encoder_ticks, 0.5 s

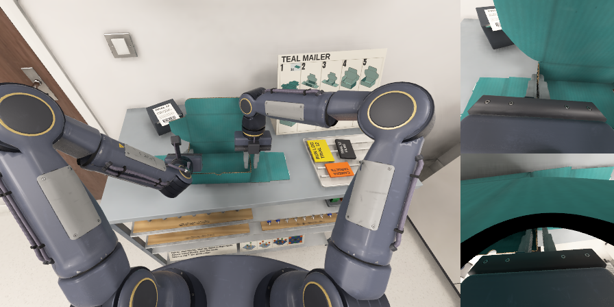R joints -2 46 27 87 -32 77 41, 449 -70 919, -24 -1 -97, 2 -100 0, 20. L joints 4 37 18 132 -148 54 139, 509 146 907, 84 1 -54, 2 -100 0, 2. Torso joints 487. Base. Head 0 52. Camera 47 0 1494, 61 0 -79, 0 -100 0
2026,2574,2359,3037,1686,2920,2520,20,2096,2471,2248,3547,362,2659,3626,2,487,0,0,2048,2047,2640

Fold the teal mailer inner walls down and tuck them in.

2088,2418,2364,3156,1649,2791,2494,20,2096,2479,2244,3538,365,2654,3621,0,487,0,0,2048,2046,2640
